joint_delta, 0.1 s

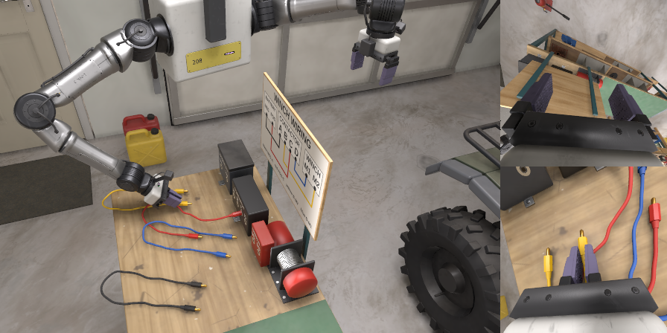R joints 54 74 -113 116 -117 -1 -17, 323 -283 37, 35 66 -67, 88 -47 0, 9. L joints 112 37 -92 82 -74 101 -41, 578 225 507, 3 -2 -100, 100 5 3, 94. Torso joints 481. Base. Camera 1232 -548 1026, -63 39 -67, 51 86 1

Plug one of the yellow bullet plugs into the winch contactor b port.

R617481407516527508505491 L500499500498499500498500 B500500500
